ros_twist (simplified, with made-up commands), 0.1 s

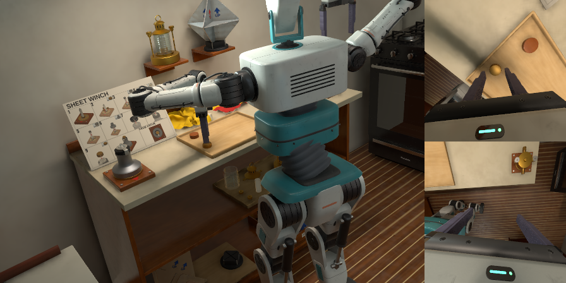R 311 -402 1218, 0 0 -100, 0 -100 0, 128. L 388 220 904, 0 0 -100, 91 -40 0, 56. Base. Camera -1112 752 1648, 84 -31 -44, -40 -90 -13

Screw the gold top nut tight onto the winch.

right_twist: {linear: {x: 0.000, y: 0.000, z: 0.000}, angular: {x: 0.00, y: 0.00, z: 0.00}}
right_gripper: {position: 0.128}
left_twist: {linear: {x: 0.001, y: 0.000, z: -0.093}, angular: {x: 0.00, y: 0.00, z: 0.00}}
left_gripper: {position: 0.056}
cmd_vel: {linear: {x: 0.000, y: 0.000}, angular: {z: 0.00}}
